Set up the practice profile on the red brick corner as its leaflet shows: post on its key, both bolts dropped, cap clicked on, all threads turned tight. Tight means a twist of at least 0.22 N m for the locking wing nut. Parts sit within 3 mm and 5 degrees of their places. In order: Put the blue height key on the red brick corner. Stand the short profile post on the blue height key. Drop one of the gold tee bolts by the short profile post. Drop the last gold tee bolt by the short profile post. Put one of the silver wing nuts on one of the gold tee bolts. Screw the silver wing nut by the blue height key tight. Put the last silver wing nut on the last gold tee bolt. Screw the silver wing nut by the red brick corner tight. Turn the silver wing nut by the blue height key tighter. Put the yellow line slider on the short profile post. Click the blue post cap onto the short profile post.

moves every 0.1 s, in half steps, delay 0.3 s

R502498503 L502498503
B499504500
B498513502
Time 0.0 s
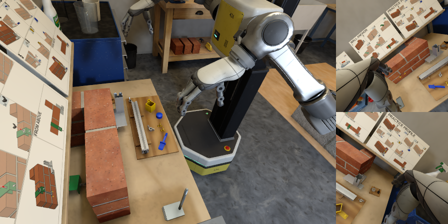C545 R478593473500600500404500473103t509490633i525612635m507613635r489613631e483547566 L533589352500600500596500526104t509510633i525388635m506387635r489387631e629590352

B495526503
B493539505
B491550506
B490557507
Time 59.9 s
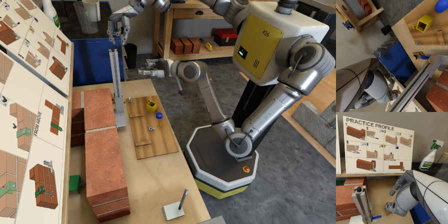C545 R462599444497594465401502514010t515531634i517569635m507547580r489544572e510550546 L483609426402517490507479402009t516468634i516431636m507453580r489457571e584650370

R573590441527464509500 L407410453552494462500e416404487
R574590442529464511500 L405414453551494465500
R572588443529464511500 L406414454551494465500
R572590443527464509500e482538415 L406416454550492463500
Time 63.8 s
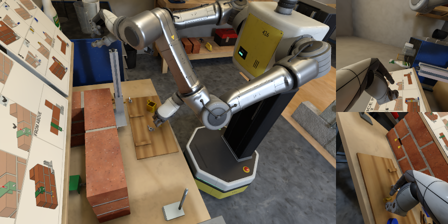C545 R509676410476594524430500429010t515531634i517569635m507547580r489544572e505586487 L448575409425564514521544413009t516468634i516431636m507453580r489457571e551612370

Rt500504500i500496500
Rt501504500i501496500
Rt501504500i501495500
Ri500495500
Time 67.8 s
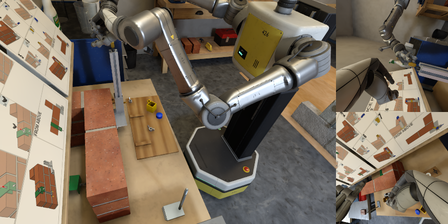C545 R456587431554523419439577481000t517542634i517560635m507549568r489547560e507559543 L448575409425564514521544413009t516468634i516431636m507453580r489457571e551612370

Rt500512495
R503500500500502503500t500512495
R503504500499504506500t500512496
R503510500t500512496e500502500
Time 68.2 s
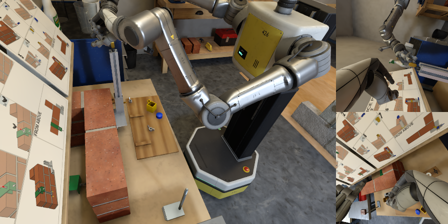C545 R456587431554523419439577481000t517542634i517561635m507549568r489547560e507559543 L448575409425564514521544413009t516468634i516431636m507453580r489457571e551612370

R503516500t500512496e499502496
R502512499t500513496e497506492
Rt500513496
Rt500513496
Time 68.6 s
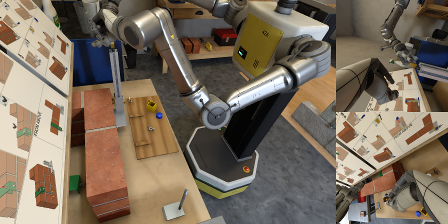C545 R456588431552524418437575481000t517542634i517560635m507549568r489547560e508559544 L448575409425564514521544413009t516468634i516431636m507453580r489457571e551612370

Rt500512495i502487495
Rt500512495
Rt500512495
R504504499t500512496
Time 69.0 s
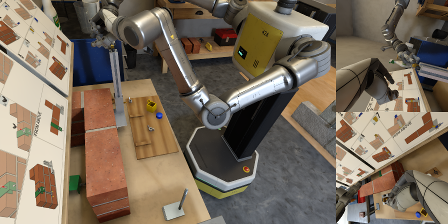C545 R456590431552524418436575481000t517542634i517561635m507549568r489547560e508559544 L448575409425564514521544413009t516468634i516431636m507453580r489457571e551612370

R504524499t500512496
R502550499t500512496
R502584499t500513496
R503608498t500513496
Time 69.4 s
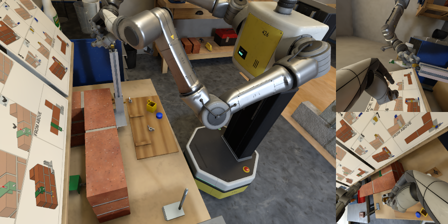C545 R456590431552524418436575481000t517542634i517560635m507549568r489547560e508559544 L448575409425564514521544413009t516468634i516431636m507453580r489457571e551612370

R503624498t500513496e490564487
R502628499t500513495e492566481
R503630498t500513495
R504624499t499512495
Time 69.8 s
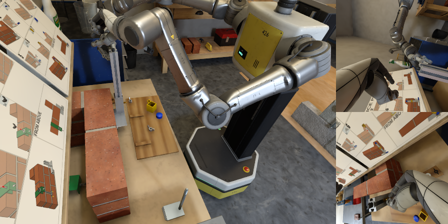C545 R456606431552524418437575481000t517542634i517560635m507549568r489547560e507567544 L448575409425564514521544413009t516468634i516431636m507453580r489457571e551612370

R504604499t499512496
R503576500t499512496
R502538499t499513496
Rt499513496
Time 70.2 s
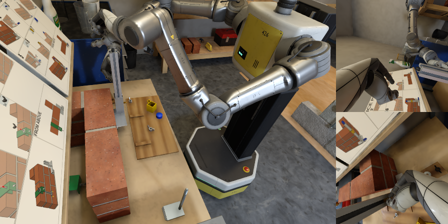C545 R456635431552523418437575481000t517542634i517560635m507549568r489547560e506584541 L448575409425564514521544413009t516468634i516431636m507453580r489457571e551612370

Rt499513495
R504496499t499513495
Rt499513495
Rt500508498i502492498 L517512499498504497500t500503501i500497500
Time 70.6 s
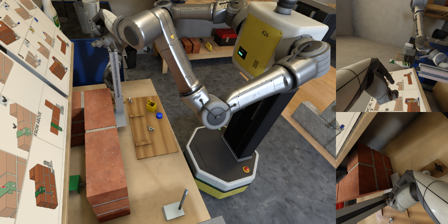C545 R455643431552523418437575481000t517542634i517560635m507549568r489547560e507588540 L448575409425564514521544413009t516468634i516431636m507453580r489457571e551612370

Rt500501500i500499500 L550544502493512488500t499506500i500494500
Rt500499500i500501500 L580574501488520479500
L592588501485524474500
Rt500500499 L594590503483526472500
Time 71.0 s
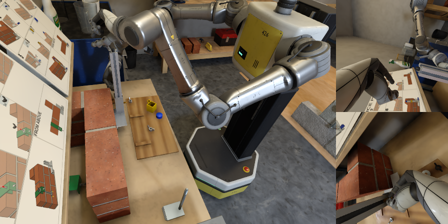C545 R455643431552523418436575481000t517542634i518561635m507549568r489547560e507588540 L450577410426566515520543412011t515469634i516430636m507453580r489457571e553614368

Rt500499500i500501500 L593590506483526472500e533534477
R499496508t499496500i499504500 L592592504483528472500e532534483
R493492533t499493500i499507499m500500502r500498504 L588596502485528471500
R485494550505498506500t499494500i499505500m500498508r500497507 L583602499484526470500
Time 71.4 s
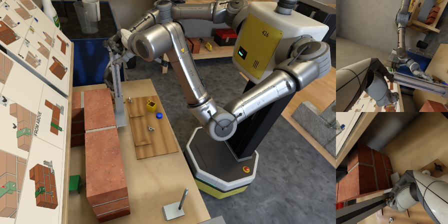C545 R456643431552524418436575481000t517540634i517562635m507549568r489547560e507588540 L468595411441579518512530406017t515473634i517426636m507453580r489457571e560623362

R480502546517496522500m500499505r500497507e500472510 L573608496482526471500
R478508530530494535500m499499508r500499506 L558614490482528471500
R478514514540494545500r500500504 L545620483484528470500
R481522505544492550500m500500505 L532626480484526470500e510498480
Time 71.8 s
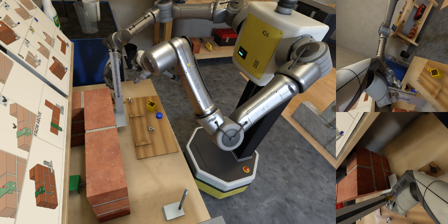C545 R453643438552527419434573483008t516534634i516569635m507547573r489544566e507585543 L486616412460590517499519402018t515473634i516426636m507453580r489457571e568630359

R482522504543492552500 L522626476482526471500e501490482
R484522502542492551500 L515626473482524474500
R486524501542492551500m500500501 L512626476482524474500e482482504
R489522499537494544500 L510608480486520478500e480476503
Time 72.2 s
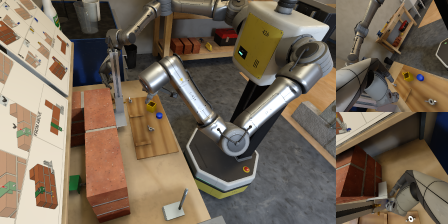C545 R448648441541562433415552495008t516533634i516569635m507547579r489544571e506574540 L495642409482598512483509402018t515473634i516426636m507453580r489457571e571631355

R495512497521496527500 L506558485491512489500
L505516493498504497500
R504498499500500503500
hold
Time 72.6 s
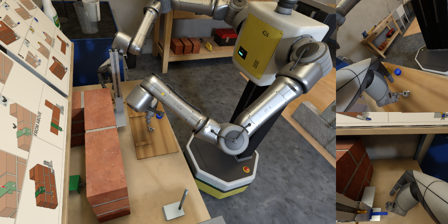C545 R444653443522586453403525501008t516533634i516569635m507547580r489544571e505573537 L498664404499600504470503405018t515473634i516426636m507453580r489457571e569628355

R503498500
L500510500
L500536500498504501500
L501558502498506501500
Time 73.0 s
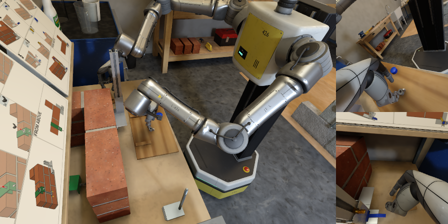C545 R443654443518588456402520501008t516533634i516569635m507547580r489544571e505574537 L498666403501600503468503405018t515473634i516426636m507453580r489457571e569628355

L501558502
L504542502
L503518500
hold
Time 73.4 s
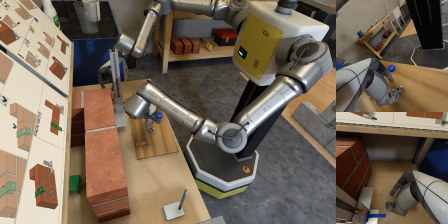C545 R443654443518588456402520501008t516533634i516569635m507547580r489544571e505574537 L498673403501600502466502406018t515473634i516426636m507453580r489457571e569629357

L502502499
hold
Lt500498501i499504500
L502500499t501496501i500506500
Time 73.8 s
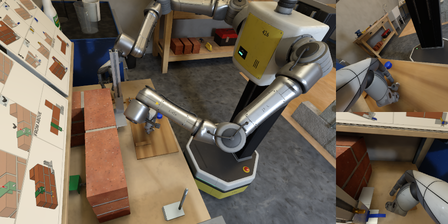C545 R443654443518588456402520501008t516533634i516569635m507547580r489544571e505574537 L498678404500600502466502406017t515473634i517426636m507453580r489457571e569631358

Lt501495500i500507499
L503500500t501494500i501507500
Lt501494500i500505500
Lt501493500i500505500
Lt502491499i501506500
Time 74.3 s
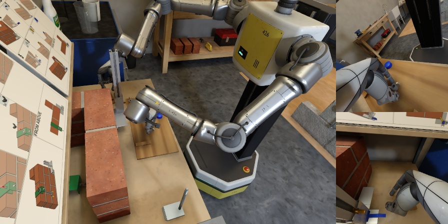C545 R443654443518588456402520501008t516533634i516569635m507547580r489544571e505574537 L498678403500600502466502406012t515471635i516432635m507453580r489457571e569631358

Lt502490499i501506500
Lt501494499i500502500
Lt502490498i501505498m500500499
L504492502t502486496i502510496m500500497r500499497
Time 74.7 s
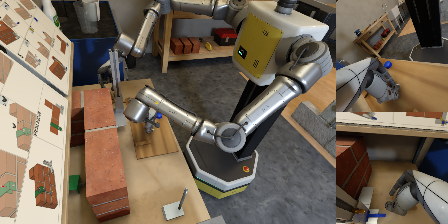C545 R443654443518588456402520501008t516533634i516569635m507547580r489544571e505574537 L498678403500600501466501406008t515470636i517437636m507453580r489457571e569631358

L505464503500500500500t502483495i502512495m500500496r500500497
L510440513493504511500t502485495i502513495r500500497
L521434537478512530500t502486496m500500497r500500497
L534444557464520548500t501486497i502513496m500500497r500500497
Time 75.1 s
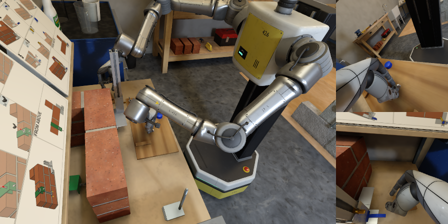C545 R443654443518588456402520501008t516533634i516569635m507547580r489544571e505574537 L498677404500600502466502406005t516467635i518438636m507453578r489456569e569630358

L537454567458524556500t501486497m500500497r500499497
L532462567458526556500t501486496m500500497r500499497
L517472560458526556500t501486496m500500497r500499497
L498480552459524558500t501487496m500500497r500499497
